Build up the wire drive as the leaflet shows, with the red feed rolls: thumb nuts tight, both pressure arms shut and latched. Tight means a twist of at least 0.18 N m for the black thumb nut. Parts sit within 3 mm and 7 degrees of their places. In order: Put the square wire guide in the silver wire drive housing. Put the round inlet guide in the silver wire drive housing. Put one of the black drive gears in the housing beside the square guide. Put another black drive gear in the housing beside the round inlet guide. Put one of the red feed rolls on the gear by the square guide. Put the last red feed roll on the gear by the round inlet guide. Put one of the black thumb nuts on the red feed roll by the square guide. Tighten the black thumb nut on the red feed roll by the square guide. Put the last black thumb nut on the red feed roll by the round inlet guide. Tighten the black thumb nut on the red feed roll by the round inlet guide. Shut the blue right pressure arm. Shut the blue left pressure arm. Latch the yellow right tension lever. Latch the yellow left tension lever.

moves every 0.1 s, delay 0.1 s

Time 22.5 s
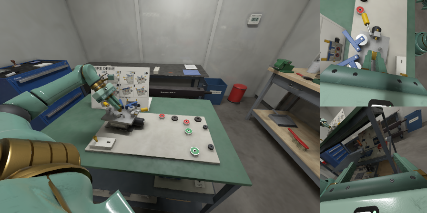C536 R586664233477507597594527521110e565606147 L447587368556582489480500402012e390554308 E540536

L501509499
L500511499499501500500
L500510500
L500508500499500500500
L500506500
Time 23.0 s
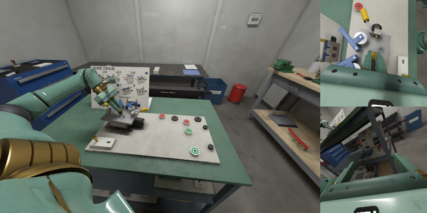C536 R586664233477507597594527521110e565606147 L448592368556582487479498402012e390554308 E540536

L500504499
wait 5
L501499499
hold
L501499499500500499500
hold
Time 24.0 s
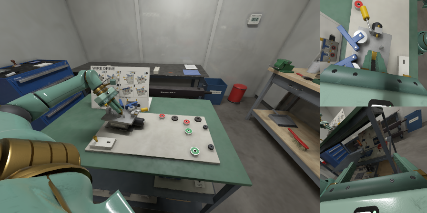C536 R586664233477507597594527521110e565606147 L448593367556582487480498402012e390555308 E540536

hold
L501502499
L501504499
L501504499
hold
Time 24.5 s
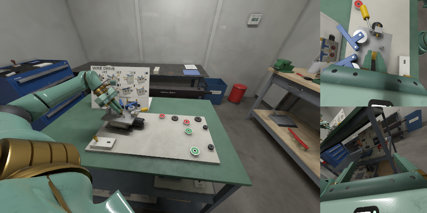C536 R586664233477507597594527521110e565606147 L448594368557581487480499402012e390555308 E540536

hold
L501502499500500500510
L501502499500500500509
hold
hold
L500493500
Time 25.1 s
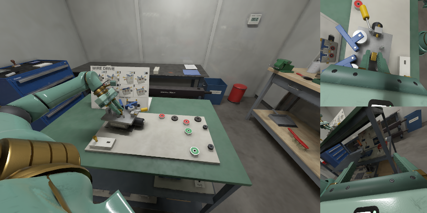C536 R586664233477507597594527521110e565606147 L448594367557581487480499402021e390555307 E540536

L500482500
L500469499500498500500
L499456498500495500500
L493458488500492500517
L483473471500489500500
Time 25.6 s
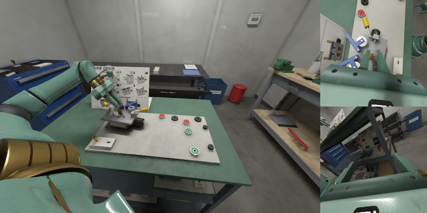C536 R586664233477507597594527521110e565606147 L446577364557582493488499401038e389555306 E540536

L474488457500486499500
L469496449500484499500
L469505448500483499500
L471518450500483498500
L476532459500484498500
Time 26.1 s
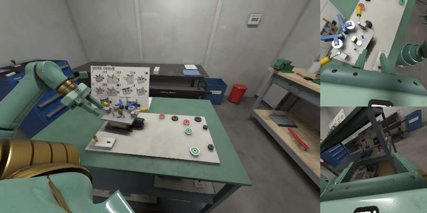C536 R586664233477507597594527521110e565606147 L431580339559580512518501402038e383571276 E540536

L482543470499486498500
L489543481499490498500
L495532491499495499500
L498519497500498500500
L499508499
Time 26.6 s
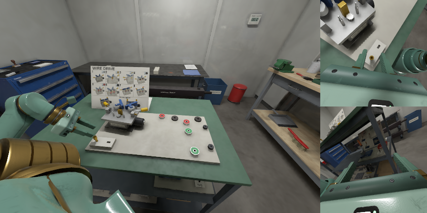C536 R586664233477507597594527521110e565606147 L427596332559579519531500405038e388582256 E540536

hold
hold
hold
hold
L500508500499499500500e503505499
L499516500e505508497
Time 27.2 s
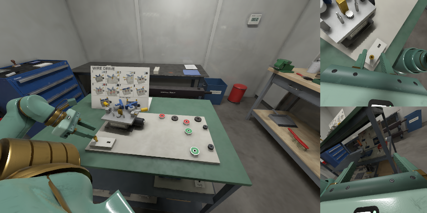C536 R586664233477507597594527521110e565606147 L427598332558579519532500405038e389583256 E540536

L499518500e505507495
L499515500e504505495
L500509500e502502497
Le501501500
hold
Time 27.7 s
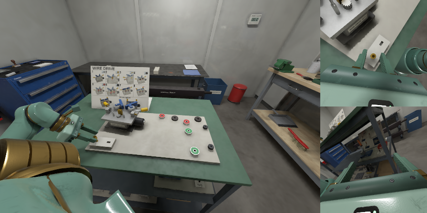C536 R586664233477507597594527521110e565606147 L427604332559579519532499405038e391585254 E540536

hold
L500499500500500500462
hold
hold
hold
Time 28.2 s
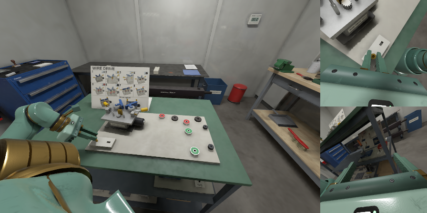C536 R586664233477507597594527521110e565606147 L427604332558579519532499405015e391585254 E540536

L500498499
L499489500
L499479503499498500500
L496473512490489496500
L493472522481479492500
L491478528474473489500
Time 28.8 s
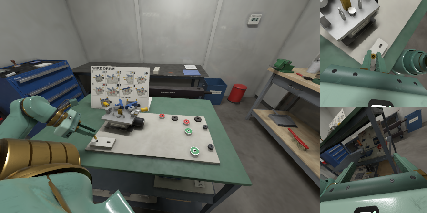C536 R586664233477507597594527521110e565606147 L425594337560578517546484412014e387581262 E540536

L490486529472470489500e499497537
L490494527470470490500
L491497527469469491500
L491499526469470492500
L491499526468470492500
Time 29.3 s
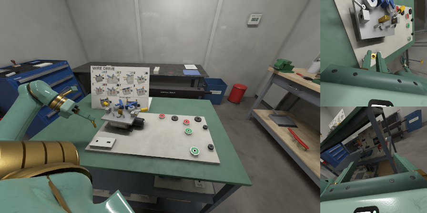C536 R586664233477507597594527521110e565606147 L420590351568573509572437470014e387578280 E540536

L491500525468471493500
L491500525467472494500
L491499526466472494500
L491499526466472495500e507487533
L490499527465473496500
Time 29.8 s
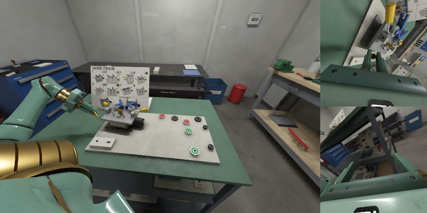C536 R586664233477507597594527521110e565606147 L415589364574568502561432540014e389572296 E540536

L490501527465474497500
L492507523466475497500
L494514516467476498500
L496518508474482499500
L498517502483488500500
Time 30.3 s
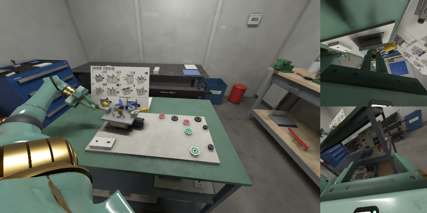C536 R586664233477507597594527521110e565606147 L411593375579561495527473592014e394563311 E540536

L500511500492494500500
L500504500
hold
hold
hold
hold
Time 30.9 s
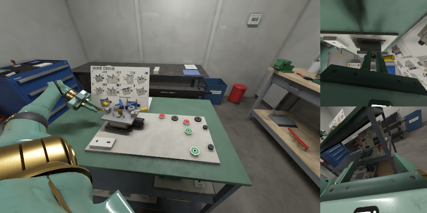C536 R586664233477507597594527521110e565606147 L411597376579561494520483597014e395564312 E540536

hold
L506498499500500499500
L513497498499499498500
L515498498
L512499498
L506500498
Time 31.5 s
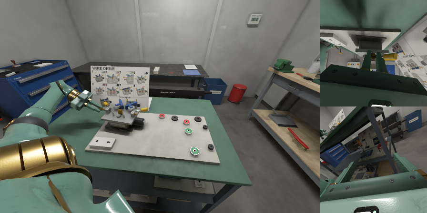C536 R586664233477507597594527521110e565606147 L417596375580559494519484597014e395568309 E540536

L502500499
hold
hold
L507499498
L513499497
L516500496e504516495
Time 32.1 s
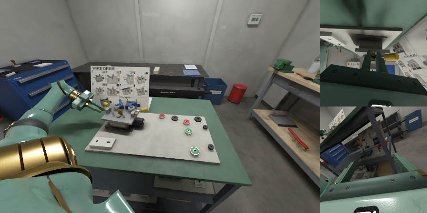C536 R586664233477507597594527521110e565606147 L419596374580559494519484597014e395571308 E540536

L514500496
L509500498
hold
hold
hold
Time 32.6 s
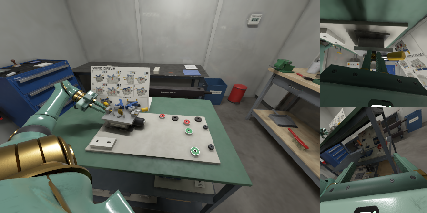C536 R587664233477507597594527521110e565606147 L423596373580559495519483597014e396574307 E540536

L502500499500500500510
hold
hold
hold
L496495501
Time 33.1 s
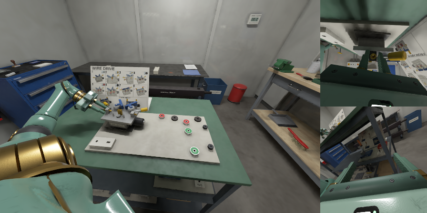C536 R586664233477507597594527521110e565606147 L423596373580559495519483597024e396574307 E540536

L489487502
L488475503504503500500
L494464502511509501500
L513465501519515502533
L536478500524520502500
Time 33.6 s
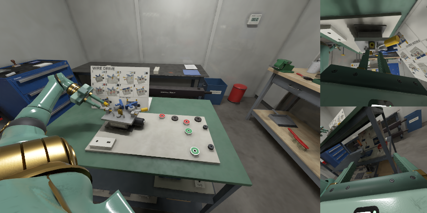C536 R586664233477507597594527521110e565606147 L424582374578562494534466588045e394566309 E540536

L552491501528524502500
L560498502531528502500
L563500501532530502500e514511512
L564500500533532502500e515506515
L563501501533533502500e515500517
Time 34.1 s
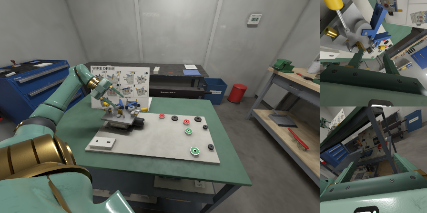C536 R586664233477507597594527521110e565606147 L456581375571570492569434528057e399570314 E540536

L561500501533534502500e515493519
L560501501532535501500e517490522
L559500501531536501500e521490524
R500500500 L559501501531537501500e529495526
L559500502530537501500e537501526
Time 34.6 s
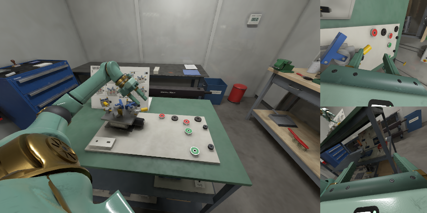C536 R586664233477507597594527521110e565606147 L487582376561578490562445445057e410566326 E540536

L560504502528537501500
L561511501527538501500
L559521501526538501500
L555532501525537500500
L549538501521533500500
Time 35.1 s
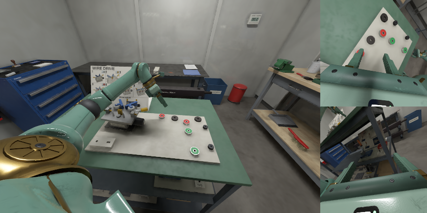C536 R586664233477507597594527521110e565606147 L514590376553584490514479403057e433568337 E540536

L542539500517528501500
L529534500513520501500
L513527500508513500500
L503518500505507500500
L500509500502503500500
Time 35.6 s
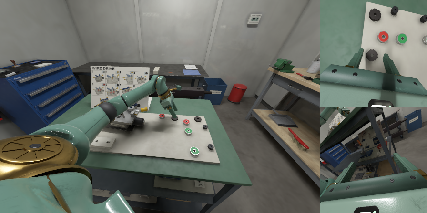C536 R586664233477507597594527521110e565606147 L527607377549587490480500402057e444572338 E540536

hold
hold
hold
hold
L500506500
L501513500
